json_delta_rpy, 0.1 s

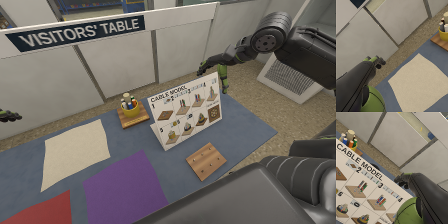R 403 -336 1140, 0 0 -100, 98 17 0, 96, tips 15 -21 118, 21 115 119, 4 115 121, -12 116 117, -28 110 98. L 401 321 1121, -1 0 -100, -100 -2 1, 96, tips 15 36 106, 21 -130 107, 4 -130 109, -13 -131 105, -31 -125 84. Base. Head -22 50. Camera 93 -28 1437, 60 -24 -77, -37 -93 0

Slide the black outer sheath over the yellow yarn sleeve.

{"right": {"position": {"x": 0.4, "y": -0.3, "z": -0.2}}, "left": {"position": {"x": 0.4, "y": -0.3, "z": -0.1}}, "base": {"forward": 2.9, "left": -8.7, "turn_left": -3.6}}
